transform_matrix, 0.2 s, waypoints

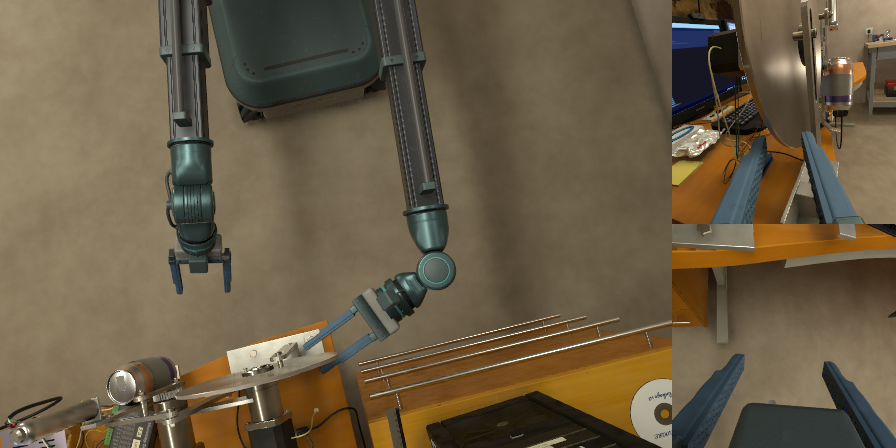R 793 -320 -9, 52 -22 -83, -19 -97 14, 80. L 960 -124 160, 38 -92 -11, -93 -37 -4, 35. Camera 878 -74 1207, -12 3 -99, 23 97 0
right matrix: 0.831 -0.195 0.520 0.793 -0.090 -0.971 -0.220 -0.320 0.548 0.136 -0.825 -0.009; gripper: 0.080
left matrix: 0.001 -0.926 0.377 0.960 -0.121 -0.375 -0.919 -0.124 0.993 -0.045 -0.113 0.160; gripper: 0.035

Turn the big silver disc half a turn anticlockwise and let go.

right matrix: 0.834 -0.192 0.518 0.793 -0.088 -0.972 -0.218 -0.320 0.545 0.136 -0.827 -0.009
left matrix: -0.002 -0.926 0.376 0.954 -0.113 -0.374 -0.921 -0.080 0.994 -0.045 -0.104 0.180; gripper: 0.053
